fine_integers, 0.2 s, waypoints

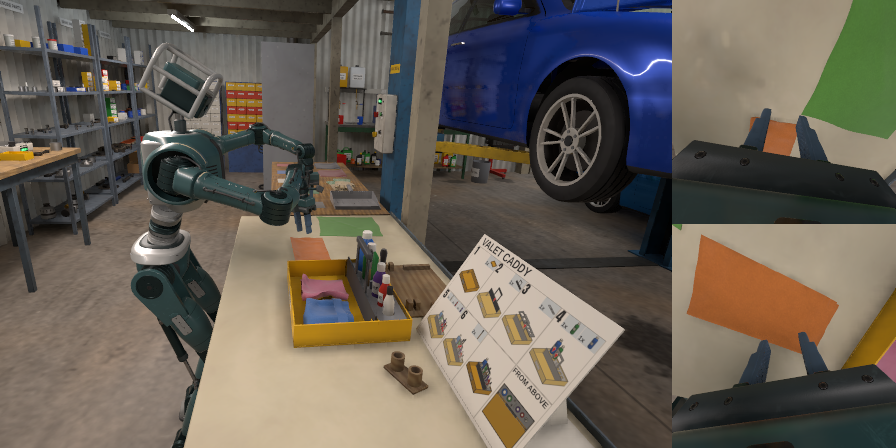R 440 -55 103, 14 -2 -99, 59 -80 10, 40. L 467 198 139, 1 -1 -100, 100 0 1, 36. Base. Camera 306 -1448 588, 17 93 -31, 99 -16 4
44036,-5545,10346,29163,9622,1951,4025,46734,19784,13914,22129,22126,-12,3626,0,0,0

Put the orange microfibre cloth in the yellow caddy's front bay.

44992,-4450,10552,30081,7624,1472,4025,47107,20203,14124,22238,22248,-166,3626,-2,19,1
